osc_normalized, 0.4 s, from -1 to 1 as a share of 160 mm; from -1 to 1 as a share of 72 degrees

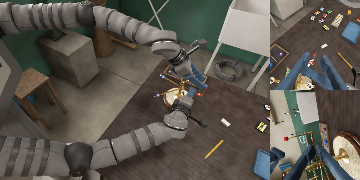R 822 9 111, 61 75 -26, -18 -19 -97, 3. L 831 -15 200, 68 -17 -71, -26 -97 -1, 28. Camera 491 -444 722, 9 63 -77, 99 -15 0

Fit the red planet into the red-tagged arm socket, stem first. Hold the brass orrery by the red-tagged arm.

[0.000, 0.000, 0.000, 0.000, 0.000, 0.000, 1.00, -0.008, 0.001, 0.007, 0.000, 0.000, 0.000, 0.54]
